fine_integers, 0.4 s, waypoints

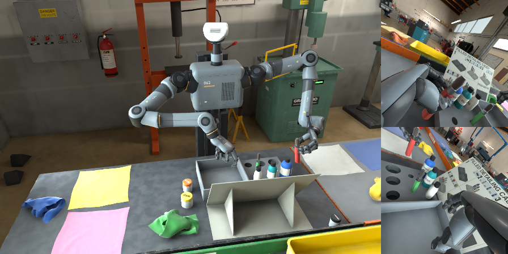R 465 -36 972, 1 0 -100, 70 71 1, 74, tips 16 2 123, 28 92 125, 6 93 125, -13 40 67. L 429 344 976, 19 -91 -37, -98 -19 -4, 16, tips 16 -32 124, 25 -65 124, 6 -65 125, -14 -42 56. Base. Camera 1511 -302 1782, -86 8 -50, 12 99 -4
46548,-3573,97162,11896,28920,35,7425,1634,154,12339,2770,9200,12462,560,9259,12464,-1309,4001,6656,42884,34449,97627,16360,-13897,11597,1644,1645,-3197,12372,2517,-6514,12434,560,-6469,12465,-1351,-4224,5617,0,0,0

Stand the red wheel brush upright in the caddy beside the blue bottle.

46539,-3579,97169,11895,28917,42,7447,1645,141,12338,2742,9201,12456,560,9305,12462,-1313,4000,6666,42221,26570,97218,17694,-9890,14836,182,1924,-5325,11626,2416,-5553,12139,560,-5419,12047,-1338,-4229,5609,-4,1,0
